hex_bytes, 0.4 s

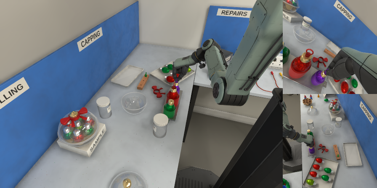R 215 591 845, -6 100 5, -91 -7 41, 0, tips 19 54 148, 22 65 150, 8 54 78, -13 51 69. Base. Camera 713, -1 64 77, 100 1 0

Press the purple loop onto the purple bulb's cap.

79D7E1725800800800FFC7F87F07FE80182B80C8007F08288007F381C800800800
